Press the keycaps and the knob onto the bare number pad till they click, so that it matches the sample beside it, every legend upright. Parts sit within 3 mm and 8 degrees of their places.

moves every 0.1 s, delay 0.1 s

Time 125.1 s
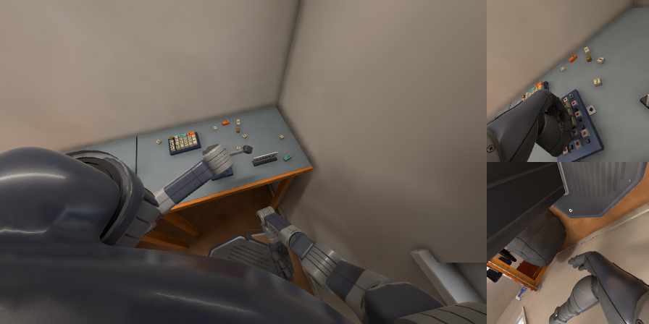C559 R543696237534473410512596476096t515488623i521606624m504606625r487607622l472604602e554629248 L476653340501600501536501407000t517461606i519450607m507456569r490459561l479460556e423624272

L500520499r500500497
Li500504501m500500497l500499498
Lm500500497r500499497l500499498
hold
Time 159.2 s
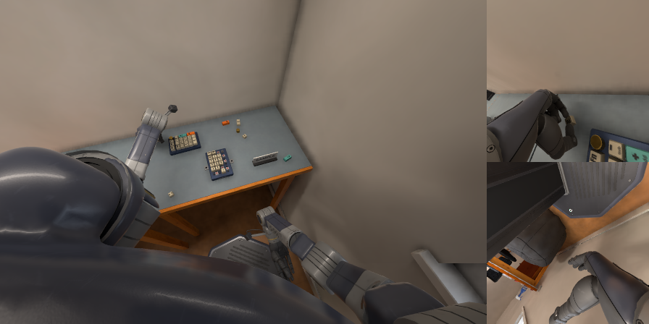C559 R543696237534473410512596476096t515488623i521606624m504606625r487607622l472604602e554629247 L401652370494600503584506446006t518469607i518441608m506456570r490460562l479460556e414617277

L519480495500531499500e491499480
L523483494500539499500m500500497r500499498l500499498e489496476
L526486494500546500500e485491476
L529489493500550500500e480485480
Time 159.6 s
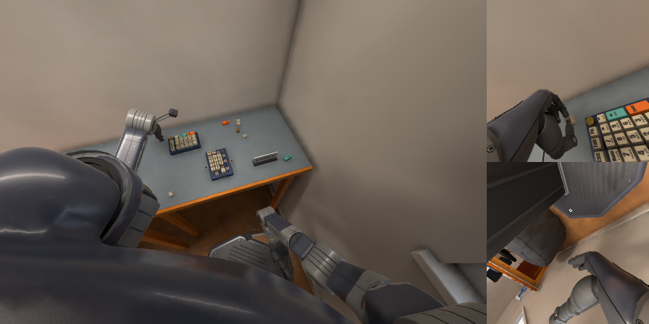C559 R543696237534473410512596476096t515488623i521606624m504606625r487607622l472604602e554629247 L411643369497600505539506408006t518469607i518441608m507456567r491459559l479459554e408615267

L533492493500553500500e477480487
L535495492500554499500e477477497
L536497492500554499500
L538499492500553499500
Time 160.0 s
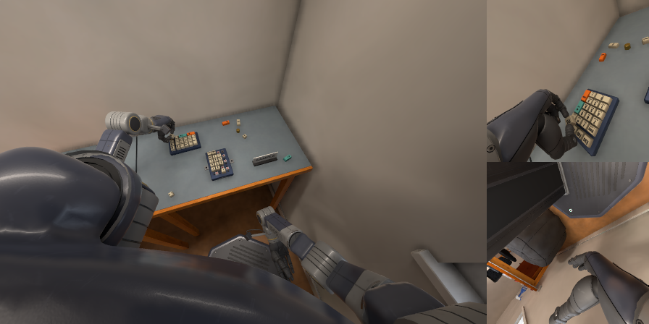C559 R543696237534473410512596476096t515488623i521606624m504606625r487607622l472604602e554629248 L426641366501600505462505408006t518469607i518441608m507456566r490459559l479459553e399606265

L540501491500553499500
L540502490500554499500
L540504490500554499500
L540505490500554499500e507485551
